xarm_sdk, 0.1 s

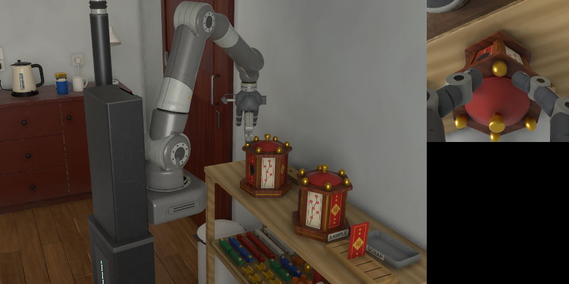R 503 201 222, 0 0 -100, 53 85 0, 35, tips 0 -31 175, 30 121 160, 0 28 178, -30 121 160. Base. Camera -559 -1283 826, 49 81 -33, 85 -52 0
arm.set_servo_cartesian([502.9, 201.2, 222.0, 180.0, -0.1, 148.0])
arm.set_gripper_position(198)
arm.move_thumb(0.0, -30.9, 175.5)
arm.move_index(30.3, 121.2, 160.1)
arm.move_middle(0.0, 27.8, 178.1)
arm.move_ring(-30.3, 121.2, 160.1)
base.move(0.0, 0.0, 0.0)

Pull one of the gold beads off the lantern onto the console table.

arm.set_servo_cartesian([504.1, 203.3, 202.1, 180.0, -0.1, 147.9])
arm.set_gripper_position(155)
arm.move_thumb(0.0, -27.0, 175.5)
arm.move_index(30.3, 124.6, 156.7)
arm.move_middle(0.0, 22.9, 178.1)
arm.move_ring(-30.3, 124.6, 156.7)
